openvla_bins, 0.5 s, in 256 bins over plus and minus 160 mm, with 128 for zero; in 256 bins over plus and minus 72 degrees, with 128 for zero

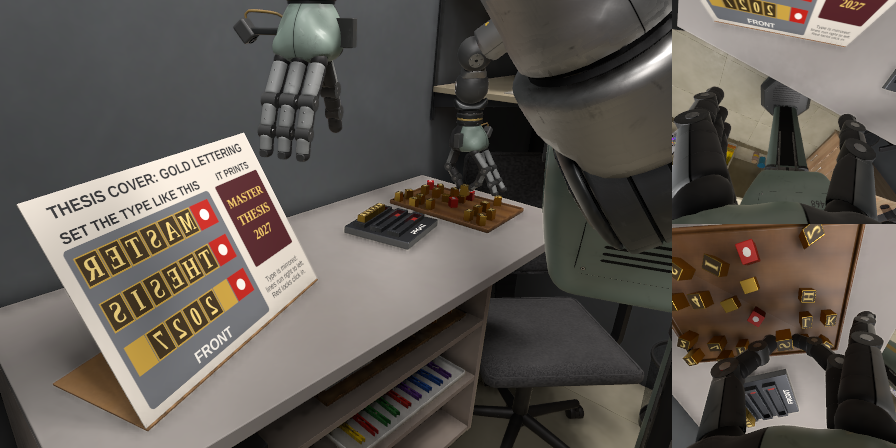R 321 -100 1243, 4 93 35, 74 21 -64, 14, tips 0 -16 144, 23 85 143, 0 15 146, -23 86 141. L -29 -114 623, -1 92 39, 38 -35 85, 126, tips 0 76 145, 23 -74 147, 0 -74 147, -23 -74 147. Base. Camera 1316, 1 -92 -39

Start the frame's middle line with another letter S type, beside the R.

43 142 74 128 125 127 1 128 128 128 128 128 128 128 128 128 128 125 130 128 128 128 128 128 128 255 128 128 128 128 128 128 128 128 128 128 128 128 128 128 128
